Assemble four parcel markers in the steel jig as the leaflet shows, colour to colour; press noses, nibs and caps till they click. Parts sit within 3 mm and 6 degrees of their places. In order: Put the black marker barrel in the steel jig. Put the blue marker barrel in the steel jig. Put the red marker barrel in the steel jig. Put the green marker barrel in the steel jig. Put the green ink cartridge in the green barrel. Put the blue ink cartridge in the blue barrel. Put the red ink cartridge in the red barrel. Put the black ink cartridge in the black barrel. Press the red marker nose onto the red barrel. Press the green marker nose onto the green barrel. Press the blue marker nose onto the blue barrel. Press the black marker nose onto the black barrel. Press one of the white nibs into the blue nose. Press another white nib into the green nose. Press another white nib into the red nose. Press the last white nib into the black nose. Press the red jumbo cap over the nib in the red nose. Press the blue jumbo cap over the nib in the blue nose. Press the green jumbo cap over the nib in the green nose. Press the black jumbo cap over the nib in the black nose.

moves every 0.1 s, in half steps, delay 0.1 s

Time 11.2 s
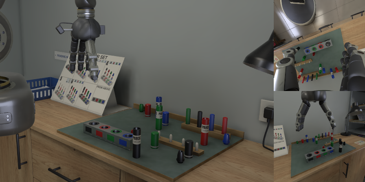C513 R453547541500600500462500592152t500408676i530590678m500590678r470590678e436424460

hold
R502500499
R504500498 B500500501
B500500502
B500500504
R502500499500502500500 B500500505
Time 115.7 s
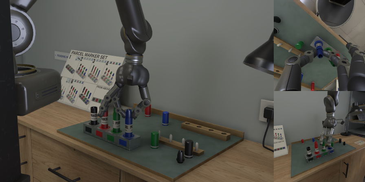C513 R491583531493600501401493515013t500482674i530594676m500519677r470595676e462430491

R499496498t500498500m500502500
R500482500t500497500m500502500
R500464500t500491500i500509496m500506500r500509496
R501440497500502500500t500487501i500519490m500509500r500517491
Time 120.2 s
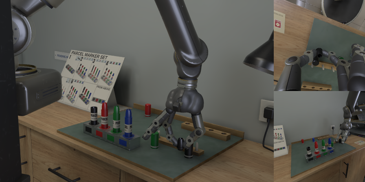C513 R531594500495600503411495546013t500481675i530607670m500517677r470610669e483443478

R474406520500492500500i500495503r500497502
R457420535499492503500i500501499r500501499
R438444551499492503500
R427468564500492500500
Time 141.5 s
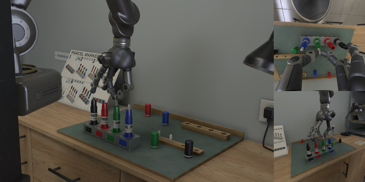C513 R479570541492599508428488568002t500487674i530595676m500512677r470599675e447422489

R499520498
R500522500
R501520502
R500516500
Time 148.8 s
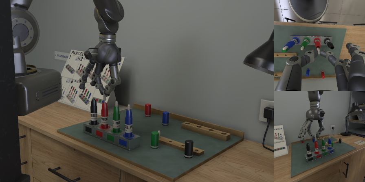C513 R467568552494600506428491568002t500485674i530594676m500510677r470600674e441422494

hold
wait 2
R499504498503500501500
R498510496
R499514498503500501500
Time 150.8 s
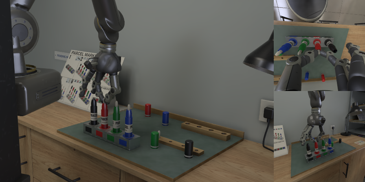C513 R467575552493599508428489568002t500485673i530594676m500510677r470597676e446425498

R497500499t500498500m500501500r500501500
R500496500t500497500m500502500
R500482500t500496500m500503499
R504468500t500490501i500514493m500512500r500513492
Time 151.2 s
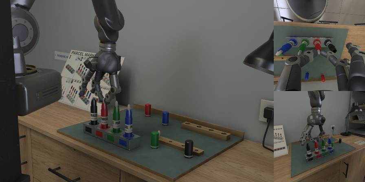C513 R467575552493599508428489568009t500482674i530594676m500513678r470598676e445425497

R521462496t500490501i500517491r500520487
R542468495t500494502i500517490m500509501r500520487
R567492491t500498501i500516489r500515489
R587516490i500514490r500509493
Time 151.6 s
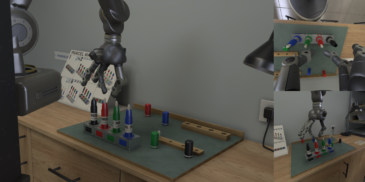C513 R473567551493599508428489568028t500473675i530611667m500524678r470617664e443422493

R593534489497500499500i500511492r500506495
R595542488i500506495
R593544489r500502498
R590544488
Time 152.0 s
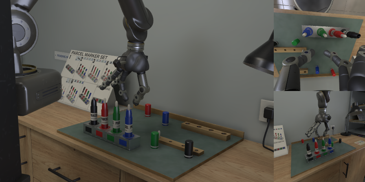C513 R494575549493600507428490568028t500473676i530623658m500525678r470624658e456429496

R589550489i500502498
R582558490e558550522
R565564492499502498500e550552524
R547564495i500503497e546550520
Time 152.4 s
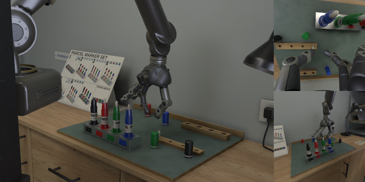C513 R513587546492600506428490568028t500473676i530623659m500525678r470625657e471439500

R525550496e531534513
R509530500e515518508
R500516500e504508504
R498506501e501502502
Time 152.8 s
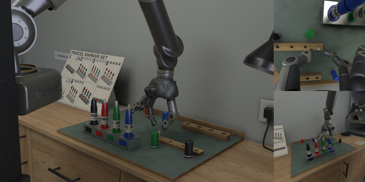C513 R518597545493600506428491569028t500473676i530622659m500525678r470625657e479448503

hold
R500500500499500498500
hold
hold
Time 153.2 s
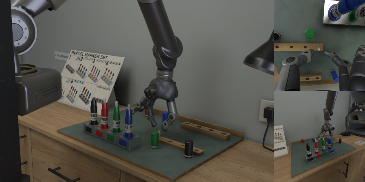C513 R518597546494600506428492569028t500473676i530622659m500525678r470625657e478448504

hold
R500514500t500504500i500502498m500496500
R499528503m500495500
R499530503t500504500m500495500
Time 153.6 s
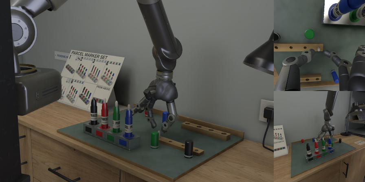C513 R518600545494600506428492569025t500475676i530622660m500523678r470625657e479449504

R501522502t500504500i500503497m500495500
R500512500t500504500m500495500
Rt500504500m500495500
Rt500504500m500495500
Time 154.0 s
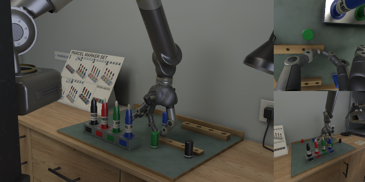C513 R518604546494600506428492569015t500479676i530621660m500517678r470625657e481452506

Rt500504500m500495500
Rt500504500m500495500
Rt500504500m500495500
Rt500507498i500503497m500488495r500499501
Rt500521489i500500499m500467480r500494505
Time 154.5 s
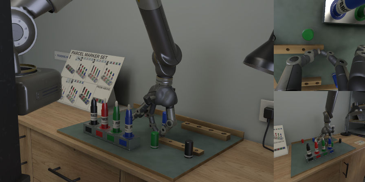C513 R518604546494600506428492569007t500483676i530621660m500513679r470625657e481452506

R500498500t500534479i500497503m500450462r500493506
R500486500t500537476i500494505m500447457r500492506
R498468501t500537477i500494505m500447458r500492506
R493444504t500534480i500493505m500449461r500492506
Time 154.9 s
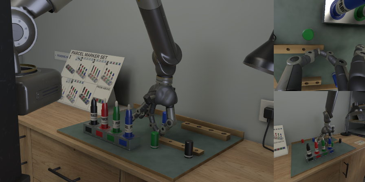C513 R518602546494600506428492569002t500485674i530617664m500511677r470618662e480452505

R481428512t500529484i500492506m500454468r500492505
R457434526t500524488i500492505m500460475r500492505
R437448539t500521490i500493504m500464479r500492505
R423458548t500525487i500496502m500459474r500492505
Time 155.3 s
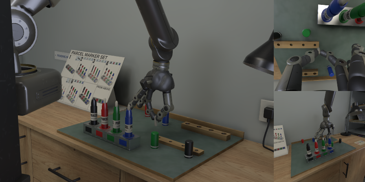C513 R513589549494600506428492569002t500485674i530608670m500511677r470608669e472442503

R420462549t500521490i500495502m500465480r500492505
R416466542t500516493i500495503m500472486r500491504
R412466535i500495502r500493503
R410464525501498502500i500496502m500472485
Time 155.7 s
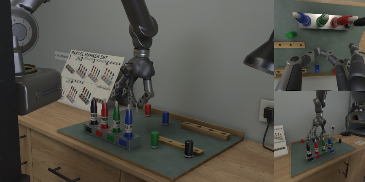C513 R493579560494600506428492569003t500485675i530600674m500511678r470597675e457433506

R408464517i500498500r500497501
R405466507i500498501r500498501
R404466501i500497501
R412470499
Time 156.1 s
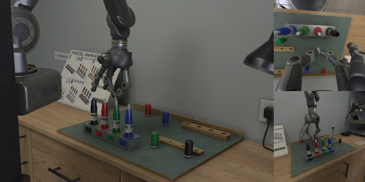C513 R475572563494600506428491568003t500485675i530597675m500511678r470594676e447427503

R423476498t500521490m500466480r500501500
R447488497t500525488m500461476
R470500499t500520490i500498501m500467481r500498501
R487504500t500517493m500472485r500498501
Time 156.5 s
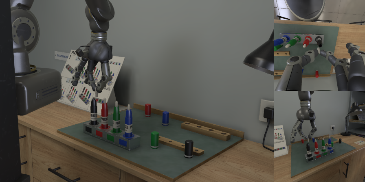C513 R457567563494600506427491568003t500485675i530594677m500511678r470595676e437423499

R496502500i500499500r500499500
Ri500501500
Rt500517492i500501499r500501499
hold
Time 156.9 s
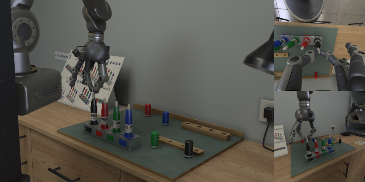C513 R456567563494600506427491568003t500485675i530594677m500511678r470593677e437423500

R500500500
hold
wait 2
R500506500501500502500
R500512500
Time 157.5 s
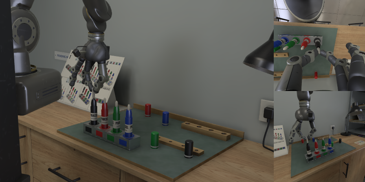C513 R456568563493600506428491568003t500485675i530594676m500511678r470594676e437423500

R500514500503500501500
R500516500
R499518498
R500520500
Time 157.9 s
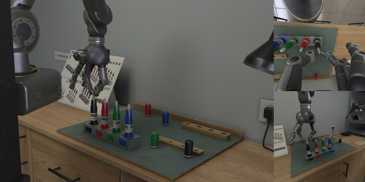C513 R456572563493599508428489568003t500485675i530594676m500511678r470594676e440424502

R500522500
R500520500
R500516500
R500516500t500518492i500501500m500469483
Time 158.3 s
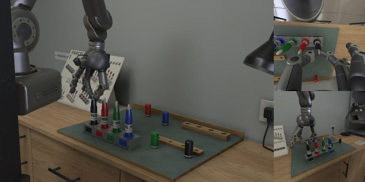C513 R456575563493599508428489568003t500485675i530594676m500511678r470594676e441426504

Rt500522489m500463478r500501500
Rt500526487m500458474
Rt500529484m500454469
Rt500532481m500450463
Rt500526486m500458473
R499506498t500509496m500484493
R497502499t500499500m500500501
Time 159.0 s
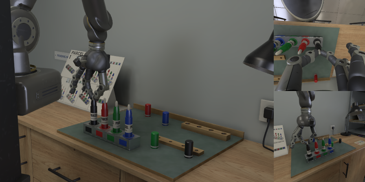C513 R456575563493599508428489568002t500486674i530595676m500512677r470595676e441426504

R497500499t500497500m500502500
R499496498t500497500m500503500
R500484500t500496500m500503499
R504472503t500486501i500514492m500514500r500514492
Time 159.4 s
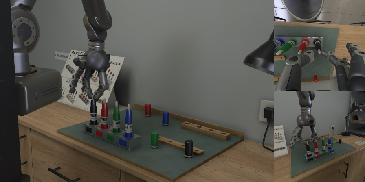C513 R456575563493599508428489568009t500483674i530595676m500515678r470595676e441426504

R518478518t500482501i500517491m500519500r500519489
R534490537t500485501i500517490m500516500r500520488
R550508555497500499500i500515490m500509500r500517488
R562518565i500514490r500511491
